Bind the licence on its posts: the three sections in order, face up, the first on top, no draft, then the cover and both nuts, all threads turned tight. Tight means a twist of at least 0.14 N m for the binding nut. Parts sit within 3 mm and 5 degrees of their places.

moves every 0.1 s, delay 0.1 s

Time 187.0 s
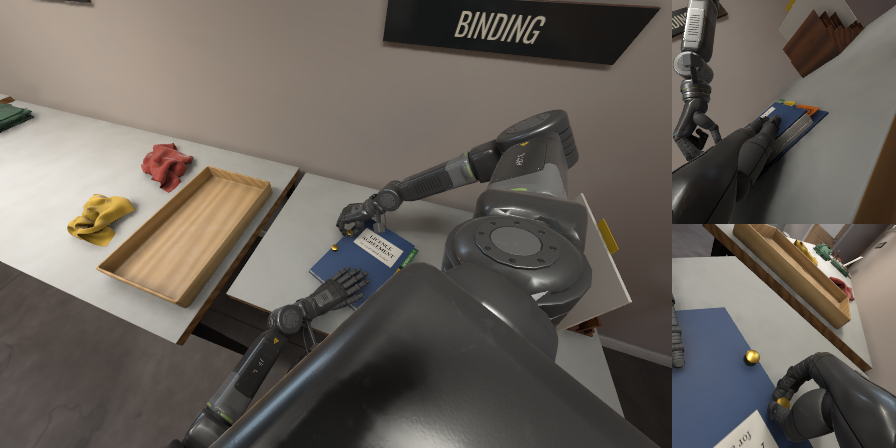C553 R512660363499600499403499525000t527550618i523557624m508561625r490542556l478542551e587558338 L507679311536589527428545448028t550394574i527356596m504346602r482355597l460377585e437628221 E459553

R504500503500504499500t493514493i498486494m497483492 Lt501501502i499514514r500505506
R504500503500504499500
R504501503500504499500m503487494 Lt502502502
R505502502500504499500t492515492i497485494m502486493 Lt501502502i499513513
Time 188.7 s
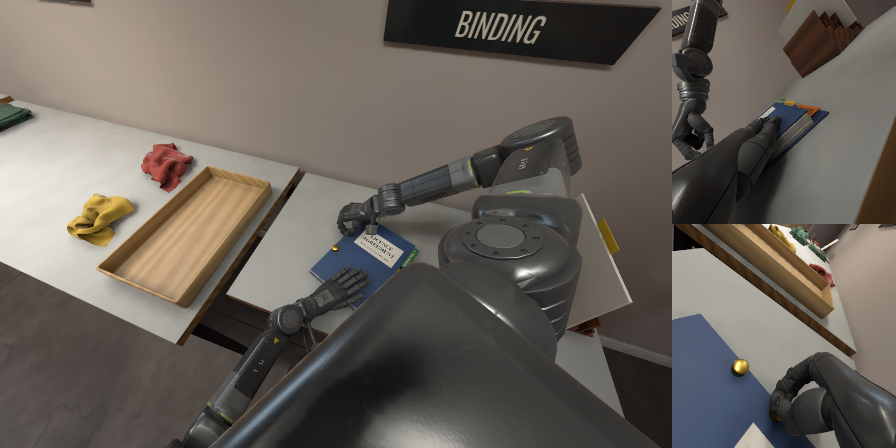C553 R510659363497600500409497541000t524550619i524557625m506554624r490543556l478542550e590560336 L507678310536589527427545448028t550395574i527357597m505347602r483355597l460377585e437628221 E459553

Rm499487493 Li498514512
Li498515513
R505503499t496513493i496484493m500489494r500500501l500500501 Lt501501501
R508504499499501497500t493498499i498496497m501500498r500498503l501498502 Li498516514m497516514
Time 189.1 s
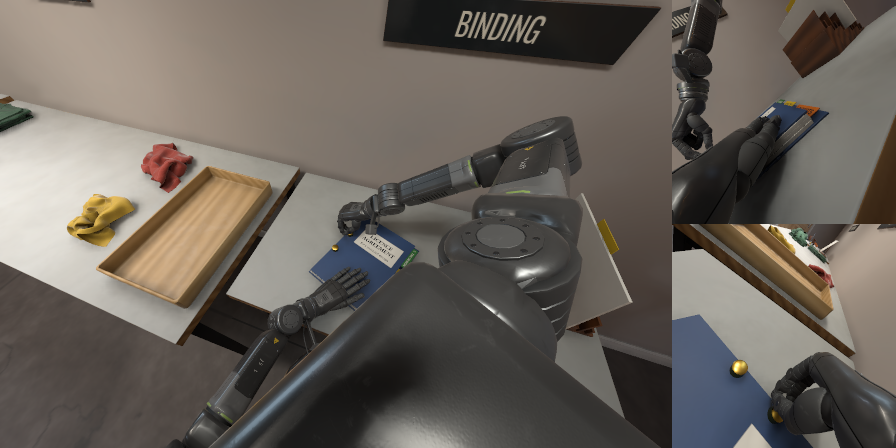C553 R510659363497600500409497541000t524551619i525557626m505553624r490543556l478542551e590560336 L507678310536589527427545448028t550395575i527357597m504347602r482355597l460377585e437628221 E459553

R509505499t492479503i499509500m501512501r500498506l501497505
Rt491472504i500513500m500515501r500498509l501498508
Rt492469507i500511501m500514502l500499506 Lr500505505
Rt493468508m500508501
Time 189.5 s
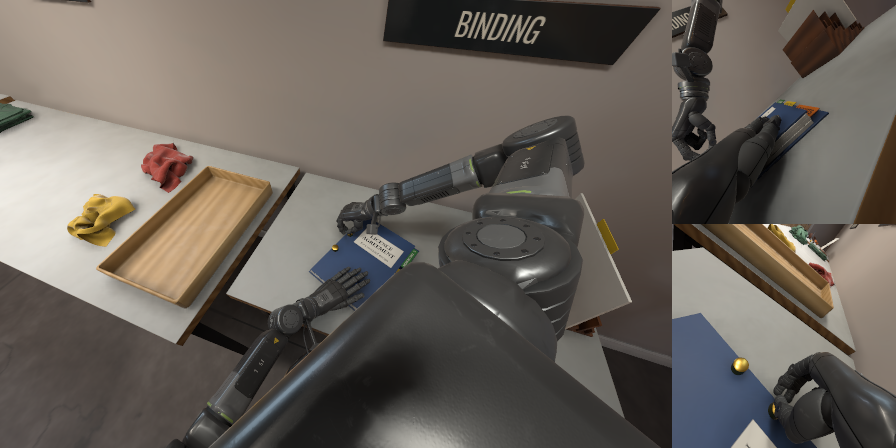C553 R512658363498600500409498542012t518541618i525569626m506568625r490540564l479539558e590559336 L507678311536589527427545448028t549394574i526357597m504347602r482355597l460377585e437628221 E459553

R504507501500500498500t494470506i499501500m500502500l500500502
R503508501t496477504m500499500r500500501 Li499516515r500505506
Rt500500501
Rt502509500
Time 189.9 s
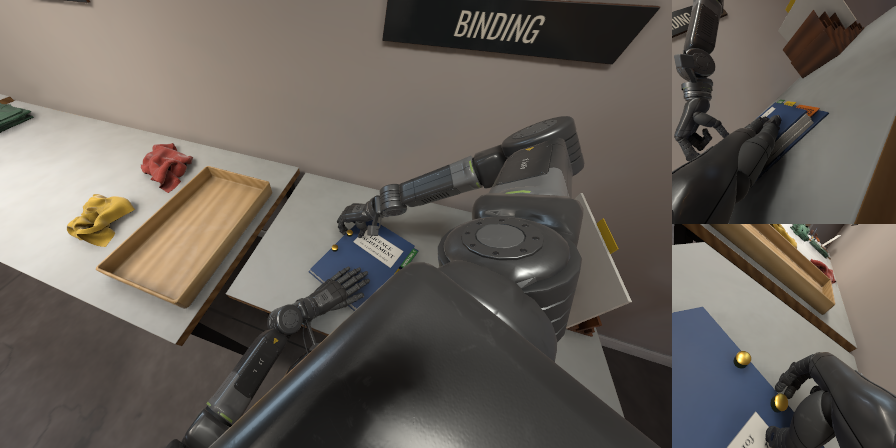C553 R513660363499600500409499542040t513514625i524570626m506569625r490540566l479539560e590560336 L507678311536589527428545448028t550395574i526357597m504347602r482355598l460377585e436628221 E459553

Rt503512500i500499499 Li499514514r501505506
Rt502511499 Lr501505505
Rt502507500 Lr500504505
Rt501505499 Li499514513r500506506
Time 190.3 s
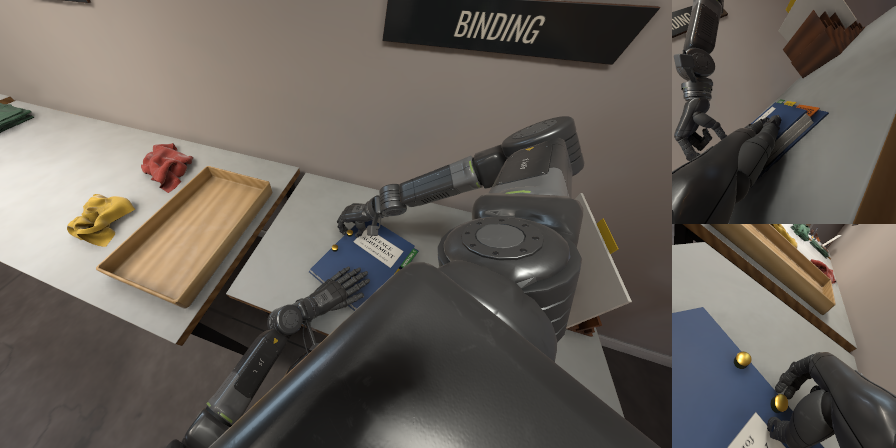C553 R513660363500600500409500542027t515527624i524569625m506569625r490540566l479539560e590560336 L507678311536589527428545448028t550394574i527356597m504347602r482355598l460377585e436628221 E459553

Rt501500500 Lr500504504
Rt500499500 Lr501507507
R499500500500496500500t499497500 Lt501501501r500504504
R499500500500492500500 Li499514512m497515514r500505505
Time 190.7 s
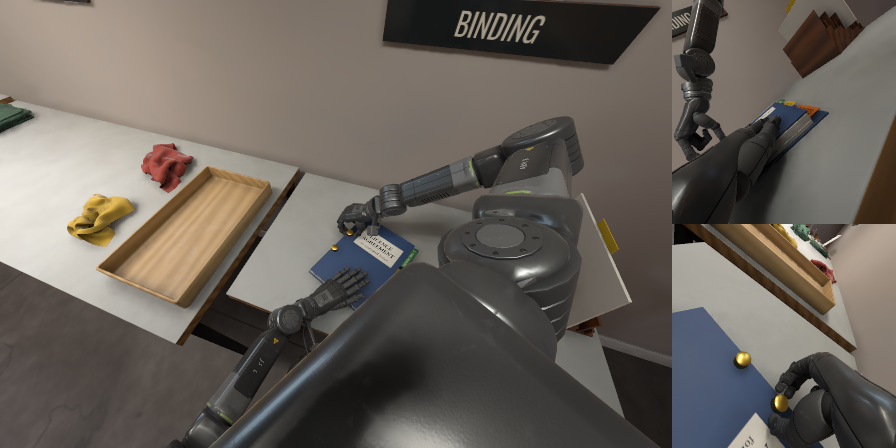C553 R513660363499600500409499540027t516527624i524569625m506569625r490540566l479539560e589560336 L507678311536589527428545448028t550394574i527357597m504347602r482355598l460377585e436628221 E459553

R499500501500489500500t499498500
R499500502500489499500
R498500501500489499500 Li499515513
R498500501500489499500 Ll500500499
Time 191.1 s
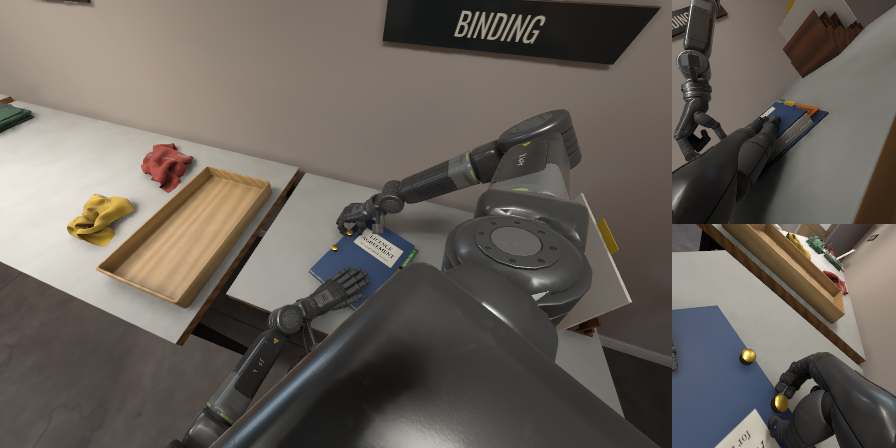C553 R513660363500600500404500527029t515525624i524569625m506569625r490540566l479539560e587558338 L507679311536589527428545448028t549394574i527357597m504346602r482355597l460377585e436628221 E459553

R499500501500489500500 Li499515514
R499500501500489500500 Ll501500500
R499500500500488500500 Ll500500501
R498500500500479500500 Ll500500501
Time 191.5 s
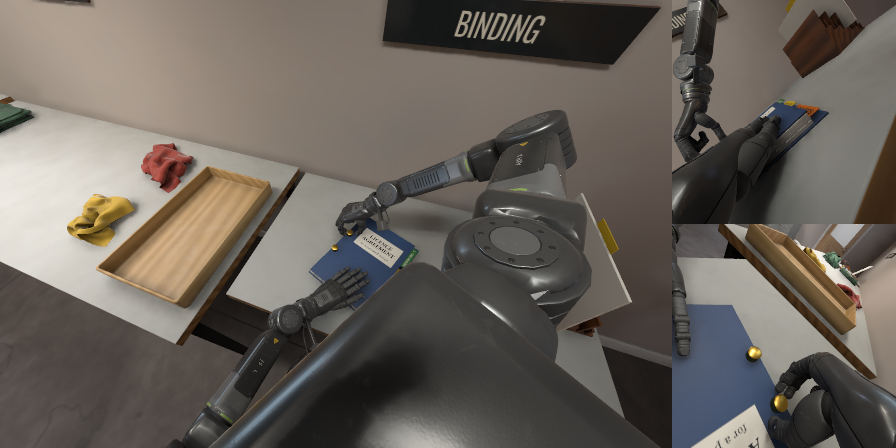C553 R513660363500600500401500512029t515525624i524569625m506569625r490540566l479539560e587559338 L507679311536589527427545448028t549394574i527357597m504346602r482355597l460377585e436628221 E459553

R498500501500469500500
R497499501499460500500 Ll500500499
R497499501500456500500 Lm498516515l500501500
R497499501500452500500
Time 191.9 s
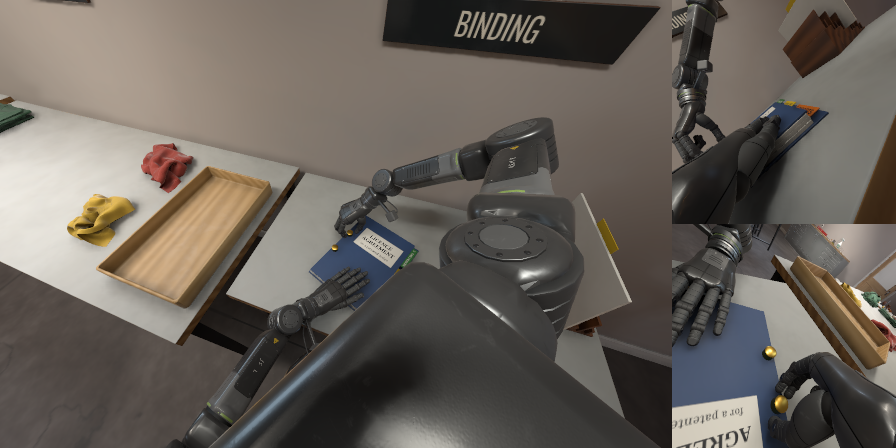C553 R512660363500600500406500465029t515525624i524569625m506569625r490540566l479539560e582563341 L507679311536589527428545448028t550394574i527357597m504346602r482355597l460377585e436628221 E459553

R498500501500450500500
R498500501500459499500
R499500501500476499500
Lr500505506
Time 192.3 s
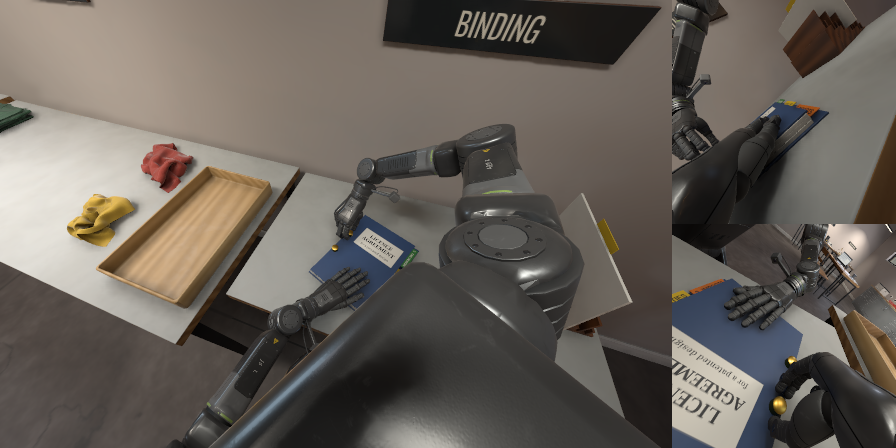C553 R512660363500600500437500422029t515525624i524569625m506569625r490540566l479539560e572568345 L507679310536589527428545448028t550394574i527357597m505346602r482355597l460378585e437628220 E459553

hold
Lt501501502
Rt500501500i500499500m500498500 Lm497516514
R499500501t500504500i500496500m500495500 Lr500505505
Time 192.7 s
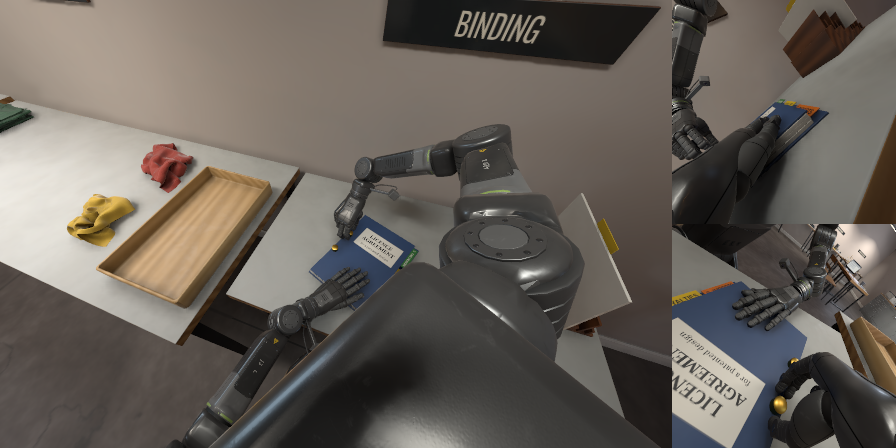C553 R512660363500600500438500421028t515525624i524569625m506569625r490540566l479539560e572568345 L507679310536589527428545448028t550394574i527357597m505347602r482355597l460378585e436628220 E459553

R500501502m500495500
Rt500504500i500496500m500495500
Rt500504500i500496500m500495500 Lt500501501
R499500501500504500500i500496500m500499500
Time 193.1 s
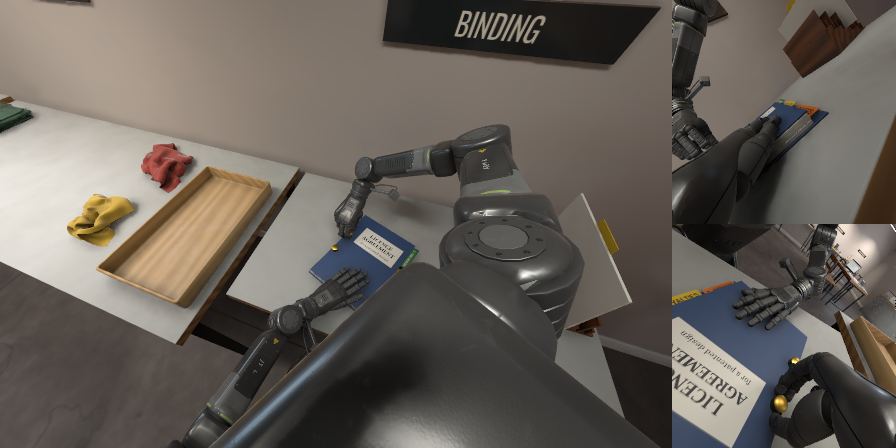C553 R512660364500600500438500421019t515530624i524564625m506563626r490540566l479539560e572568345 L507679310536589527428545448028t550394574i527357597m504347602r482355597l460378585e437628220 E459553

R499500501500509500500t500503500i500495500 Lt502502502
R500500501500515500500t500503499i499498499m500496498 Lt502502502
R500500501500519500500t502516495i498492497m499489496r500500498l500500498e513493495 Lt501501502
R500500501500521500500t503523492i498489496m499486495r500500497l501500497
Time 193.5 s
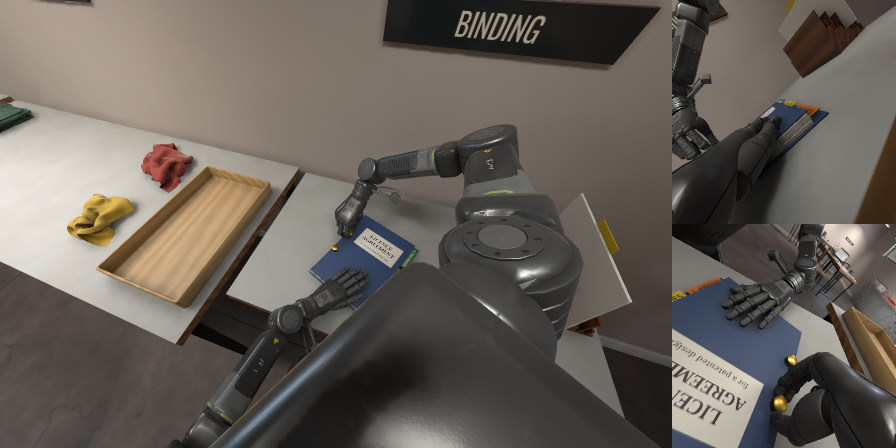C553 R512660363500600500426500433015t515532624i524563625m506563625r490540566l479539560e576567344 L507678311536589527428545448028t550395574i527357597m504347602r482355597l460378585e437628221 E459553

R500500501500522500500t504524491i498488496m499486494
R499500501500521500500t505526489i498486495m500485493r500500497l501501497 Lm497516515
R499500501500521500500t506529487i497485495m500483492r500500497 Lt500501501r500505506
R499500501500517500500t508529487l500500498 Lt501501501
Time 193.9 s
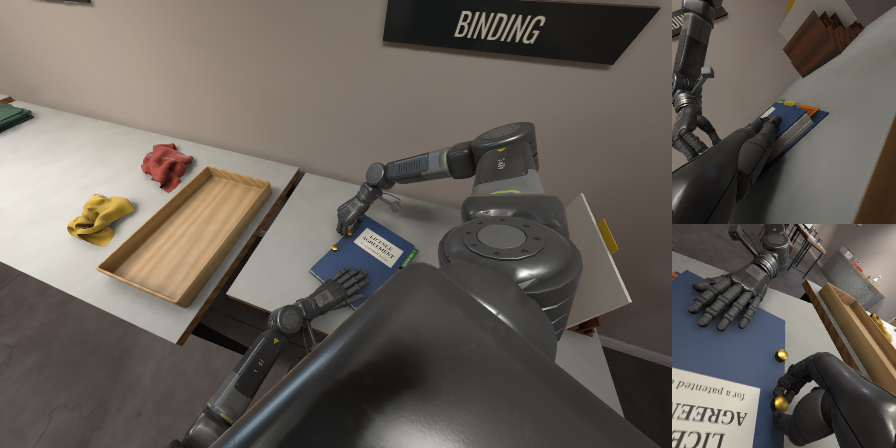C553 R512660363500600500410500457013t512534623i524561625m507562625r490540562l479540556e581565342 L507679311536589527428545448028t550394574i527357597m504347602r482355597l460378585e436628221 E459553

R499500501500512500500i497487495r500500497l500500498
R499500502500508500500l500500498 Lt502502501r500504504
R500500502500507500500
R500500502500507500500t511529487m497481491r500501497l500501498
